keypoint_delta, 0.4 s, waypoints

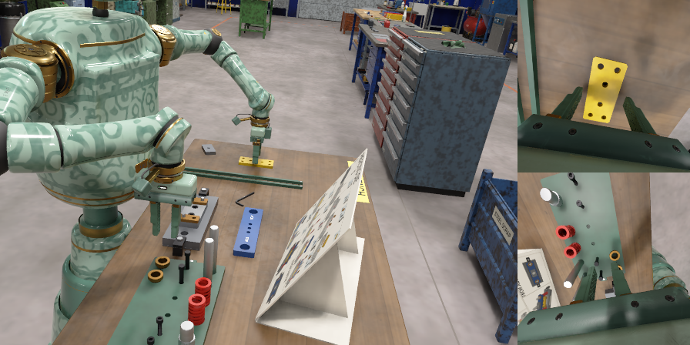R -146 499 780, -1 100 -1, -99 -1 11, 27. L 47 634 1530, 0 100 -1, 11 1 99, 74. Base. Camera 663, 4 42 91, 100 -9 0

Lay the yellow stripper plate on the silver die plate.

R500500500 L501516495499500502501502502 B500500500
